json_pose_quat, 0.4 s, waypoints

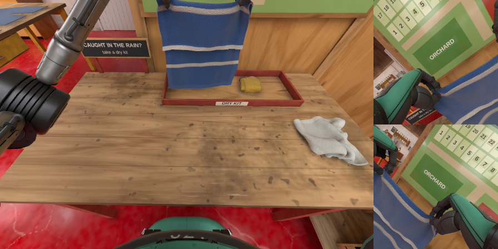R 659 -159 1217, 49 14 -86, 83 24 51, 0, tips 18 40 123, 24 54 126, 6 50 124, -10 43 56, -22 42 51. L 660 57 1211, 50 -1 -87, -87 1 -50, 0, tips 15 -40 123, 26 -54 125, 6 -55 126, -10 -43 56, -22 -41 51. Base. Head 0 46. Camera 124 -1 1316, 62 0 -78, 0 -100 0
{"right": {"position": [0.659, -0.159, 1.217], "rotation": [0.160, 0.581, 0.770, 0.209], "gripper": 0.000, "thumb": [0.018, 0.040, 0.123], "index": [0.024, 0.054, 0.126], "middle": [0.006, 0.050, 0.124], "ring": [-0.010, 0.043, 0.056], "little": [-0.022, 0.042, 0.051]}, "left": {"position": [0.660, 0.057, 1.211], "rotation": [0.179, -0.678, 0.689, -0.184], "gripper": 0.000, "thumb": [0.015, -0.040, 0.123], "index": [0.026, -0.054, 0.125], "middle": [0.006, -0.055, 0.126], "ring": [-0.010, -0.043, 0.056], "little": [-0.022, -0.041, 0.051]}, "base": [0.000, 0.000, 0.000], "head": [0.001, 0.800]}

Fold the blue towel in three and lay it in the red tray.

{"right": {"position": [0.658, -0.157, 1.217], "rotation": [0.159, 0.580, 0.770, 0.213], "thumb": [0.021, 0.077, 0.101], "index": [0.018, 0.031, 0.114], "middle": [0.005, 0.034, 0.113], "ring": [-0.010, 0.042, 0.057]}, "left": {"position": [0.660, 0.057, 1.212], "thumb": [0.021, -0.077, 0.101], "index": [0.019, -0.033, 0.115], "middle": [0.004, -0.034, 0.113], "little": [-0.021, -0.041, 0.051]}}
